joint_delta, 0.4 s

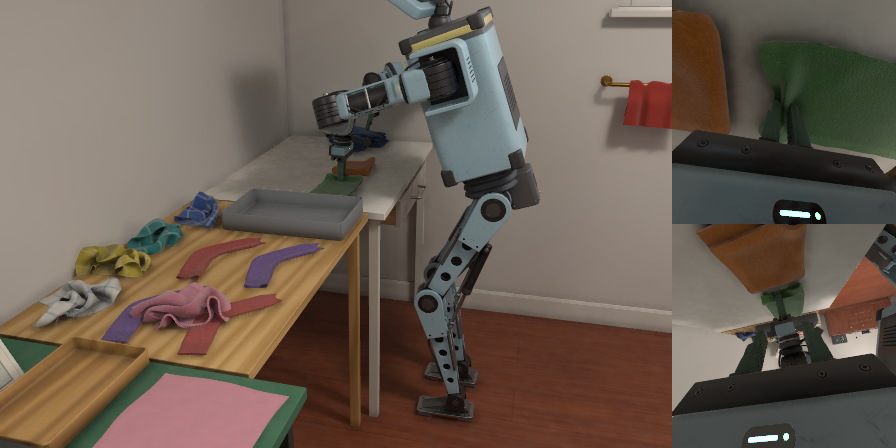R joints 63 73 -59 113 122 -55 -72, 398 -240 941, 1 79 -62, -100 2 0, 50. L joints 92 3 -103 85 70 -76 87, 417 -53 799, 5 1 -100, 1 100 1, 11. Torso joints 461. Base. Camera -235 2115 1489, 28 -89 -36, -96 -29 -2

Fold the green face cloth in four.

R501500500499500499500500 L498500498500496503501494 B500500500
